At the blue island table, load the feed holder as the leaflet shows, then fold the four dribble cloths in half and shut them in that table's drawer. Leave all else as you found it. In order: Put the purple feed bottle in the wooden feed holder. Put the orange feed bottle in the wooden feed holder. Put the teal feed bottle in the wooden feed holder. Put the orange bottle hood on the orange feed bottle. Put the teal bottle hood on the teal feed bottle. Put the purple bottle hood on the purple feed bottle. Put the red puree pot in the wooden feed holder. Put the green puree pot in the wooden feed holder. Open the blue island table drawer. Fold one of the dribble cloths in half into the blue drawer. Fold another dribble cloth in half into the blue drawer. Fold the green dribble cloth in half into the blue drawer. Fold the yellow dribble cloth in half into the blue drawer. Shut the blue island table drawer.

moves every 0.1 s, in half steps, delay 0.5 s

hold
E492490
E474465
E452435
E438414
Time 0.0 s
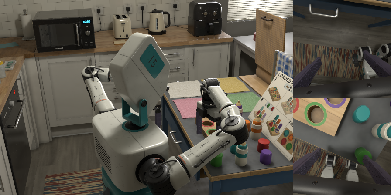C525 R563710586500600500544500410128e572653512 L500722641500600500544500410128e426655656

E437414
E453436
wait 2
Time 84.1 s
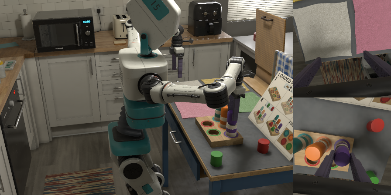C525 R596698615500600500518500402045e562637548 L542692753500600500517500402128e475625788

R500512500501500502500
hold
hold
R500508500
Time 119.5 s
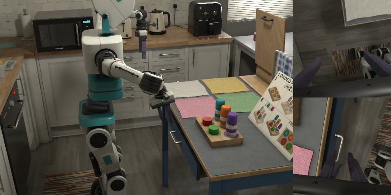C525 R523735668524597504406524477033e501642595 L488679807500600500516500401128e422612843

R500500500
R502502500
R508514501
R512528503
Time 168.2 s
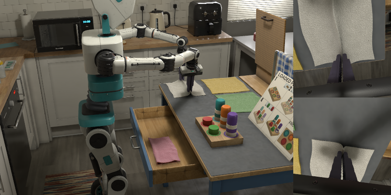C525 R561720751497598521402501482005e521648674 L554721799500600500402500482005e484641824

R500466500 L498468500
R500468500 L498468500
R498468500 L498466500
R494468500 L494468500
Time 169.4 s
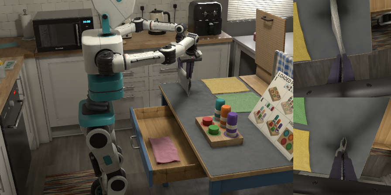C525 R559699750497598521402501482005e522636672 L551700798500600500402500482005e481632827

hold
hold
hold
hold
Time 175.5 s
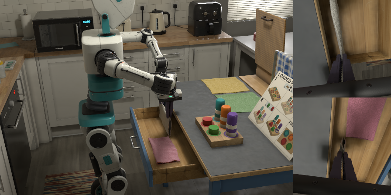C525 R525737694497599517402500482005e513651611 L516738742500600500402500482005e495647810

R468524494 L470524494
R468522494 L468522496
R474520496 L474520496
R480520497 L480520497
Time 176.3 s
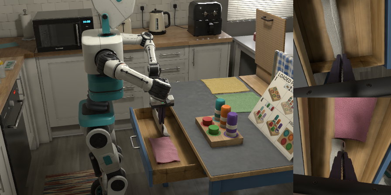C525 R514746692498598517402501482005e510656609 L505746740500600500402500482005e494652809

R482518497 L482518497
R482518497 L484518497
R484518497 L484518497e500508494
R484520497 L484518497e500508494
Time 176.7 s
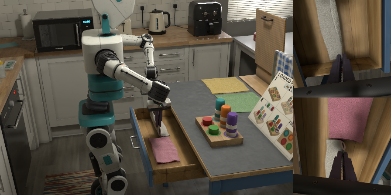C525 R509750691498598517402501482005e509659608 L501750739500600500402500482005e494656809

R484520497 L482520497e498514496
R484518497 L484520499e498512498
R484516497 L486516499
R488514497 L488514497
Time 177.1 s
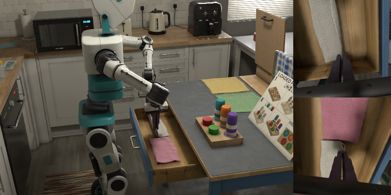C525 R506754690497599517402501482005e508661608 L497754738500600500402500482005e494659808

R488512497 L488512497
R488512499 L488512497
R488514499 L488514497
R490514497 L488512499
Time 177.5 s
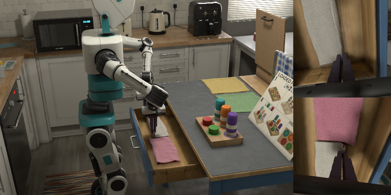C525 R502758690497599517402501482005e507664608 L493759738500600500402500482005e493661806

L494506500
R498502500 L498502500
hold
hold
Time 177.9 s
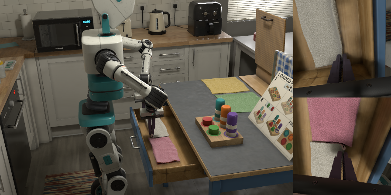C525 R499761689498599517402501482005e506666608 L491762737500600500402500482005e493663806

R498500500500500500519 L498500500500500500519
R494500500 L496498500
L496498500
R498500498 L496500500
R496498498 L494500500498500502500
R490498499e504496502 L490500497
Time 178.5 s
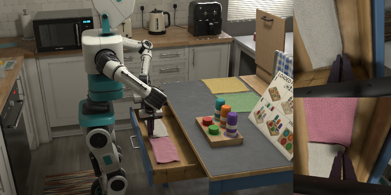C525 R498763689498598517402501482005e506667608 L489763737500600500402500482005e493665805

R486500497 L488498497498500502500
R488498497 L486498497498500502500
R486498497 L486500497496500502500
R486500499 L486500497
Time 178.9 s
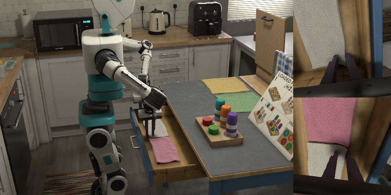C525 R497763689498599517402501482024e505667608 L489763737500600500402501482024e493665805

R488500497 L488498499498500502500
R490496497 L490496499498500502500
R494486500 L494486500498500502500
R500476500 L500476500500500502500
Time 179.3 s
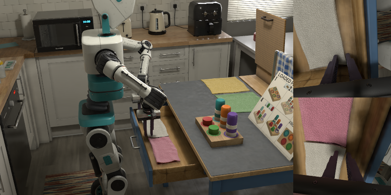C525 R495762688498598517402501482024e505667608 L486762736499600498402499482024e492666806

R504470500 L504470500500500504500
R502472500 L504472500
R500484500 L502484500
hold
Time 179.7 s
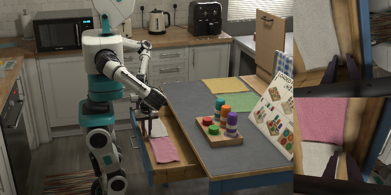C525 R492762688498598517402501482024e505668607 L483762736498600496402497483024e491666808

hold
hold
R516470499498500500497 L516468499500500498497
R532438500 L532438498500500496500
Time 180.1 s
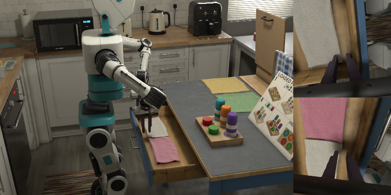C525 R492756688498598517402501482024e505665606 L484756736496600496402495483024e491663809

R536428499496500500500 L536430501502500496500e514446503
R536430499 L534430500502500496500
R536430499496500500497 L534430498500500496497
R538432499e510456501 L538432499500500496500
R556444502496500496497e512460503 L558442500501500492497
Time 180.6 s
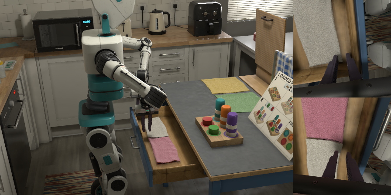C525 R493755688497599517402500482024e506663606 L484755736496600496402495483024e492661809

R576456504497500490500e512468507 L578454504499498490500
R584460506497502488497e513472513 L584460504497498490497
R586458506497502488500 L584460504497500488500
R586458504497500488497 L584458506499500488497
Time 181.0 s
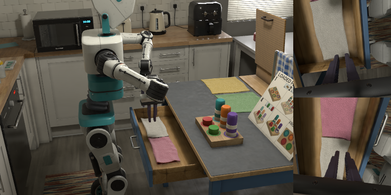C525 R501739687498599515402501482018e508654605 L492739735499600496402499482018e494649811

R584458504497500488500 L586458504499498488500
R586458504499502488497 L584460504497498488497
R586462504499502486500 L586462504497500486500
R590476505499502484500 L592476503499498482500e507486488
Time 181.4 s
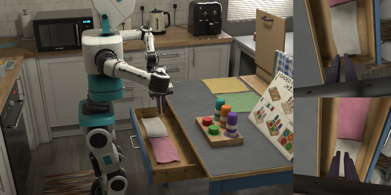C525 R517725688504599512402506483012e510646606 L509726736506600495402505482012e494642812

R594494503499500484500 L596494503499498482500e509492485
R596502503499500482500e515494521 L598500503499498480500
R596502505499502482500e513496521 L598500501497496480500e505502492
R596498505501502482500 L598500503497496480500e511514481
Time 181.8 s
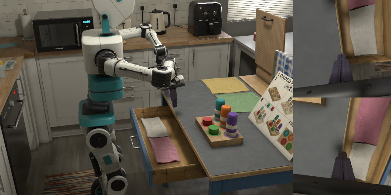C525 R536716689513599510402514483000e513641609 L527716737515599493403514481000e494638812

R596500503501500482500 L598502503499498480500e514518477
R596502503499500482500 L598502501499498480500e514512475
R596502503499500482500 L598500501500496478500
R596500505501500480500 L598500503500496478500
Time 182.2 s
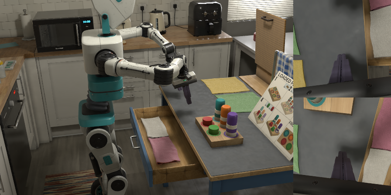C525 R554713690522597510404524484000e515640613 L546713738526596493405524480000e496636809

R596500505501500480500 L598500503497498480500
R596500503499500482500 L598500501497498480500
R592502505499500482500 L594504501499496480500
R576514505 L578514502499498486500
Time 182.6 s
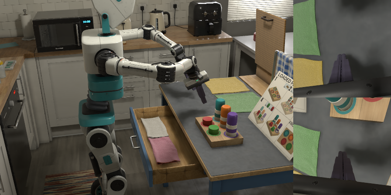C525 R578713691536593509409537484000e518640619 L570713738542591493411539477000e499639803

R558528506 L560528502
R550534508 L552534504
R546532507 L548532501
R528520504 L528522500
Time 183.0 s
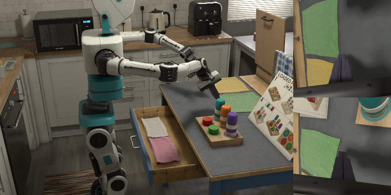C525 R600713692548587509414549484000e521643627 L592713739554584493418551475000e502643795

R508508503 L508508499
L500500498
hold
hold
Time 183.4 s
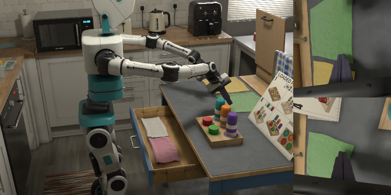C525 R614718693552585509416552484000e524647638 L607718740559580493421556474000e504650783

hold
R500508500 L500508500
R500518500502502498500 L500518500
R500522500 L500520500500498500500
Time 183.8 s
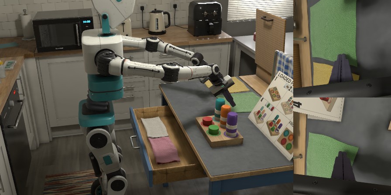C525 R618720694552585509417553484000e524649642 L611720740559580493421556474000e505652777

R500520500 L498518502
R500516502 L498516500
R500512500 L500512500
R500508498 L500508498
